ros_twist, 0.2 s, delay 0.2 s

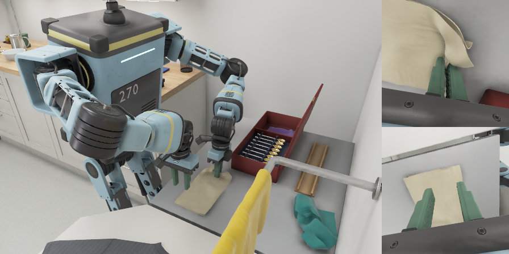R 327 -109 101, 1 0 -100, -100 0 -1, 34. L 364 92 14, -1 -10 -99, 1 99 -10, 5. Base. Camera 747 -718 750, -45 73 -50, 86 51 -2

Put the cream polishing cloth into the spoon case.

right_twist: {linear: {x: 0.000, y: 0.000, z: 0.000}, angular: {x: 0.00, y: 0.00, z: 0.00}}
right_gripper: {position: 0.034}
left_twist: {linear: {x: 0.005, y: -0.005, z: 0.000}, angular: {x: 0.00, y: 0.00, z: 0.00}}
left_gripper: {position: 0.006}
cmd_vel: {linear: {x: 0.000, y: 0.000}, angular: {z: 0.00}}
